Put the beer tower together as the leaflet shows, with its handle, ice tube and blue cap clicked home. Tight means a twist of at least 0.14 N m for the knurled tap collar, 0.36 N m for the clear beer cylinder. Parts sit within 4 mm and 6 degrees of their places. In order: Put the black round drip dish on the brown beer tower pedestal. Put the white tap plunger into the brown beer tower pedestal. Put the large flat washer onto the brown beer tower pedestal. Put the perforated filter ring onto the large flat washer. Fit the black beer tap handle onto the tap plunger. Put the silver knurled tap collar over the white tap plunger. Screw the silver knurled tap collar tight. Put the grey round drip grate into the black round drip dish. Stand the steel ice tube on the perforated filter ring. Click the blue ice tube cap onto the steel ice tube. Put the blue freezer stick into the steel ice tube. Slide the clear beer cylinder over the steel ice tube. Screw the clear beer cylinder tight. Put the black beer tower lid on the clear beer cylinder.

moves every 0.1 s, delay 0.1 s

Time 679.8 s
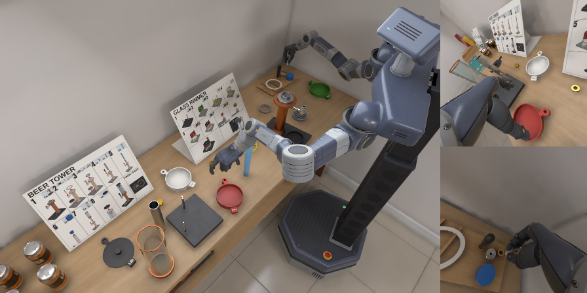C549 R607766663500600500439500579003t514536625i524552625m506556625r490542558l478541553e670727581 L506753444500600500594500534096t515513623i524395625m507394625r490459566l478461559e558671385

R506485464500481500500
R504486463499482500500
R502487462499482500500
R500488460499481500500e511506493
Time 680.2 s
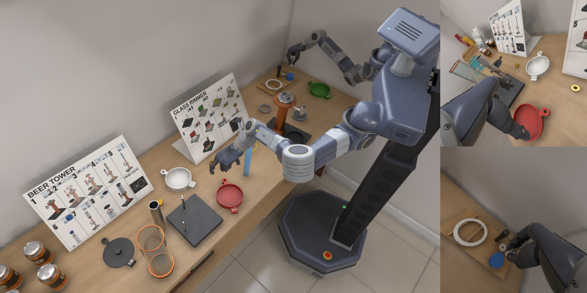C549 R610760648500600500420500560003t514536625i524552625m506556625r490542558l478541553e677733576 L506753444500600500594500534096t515513623i524395625m507394625r490459566l478461559e558671385

R498488459499482500500
R497488459499482500500
R495487459499482500500
R494487459499482500500
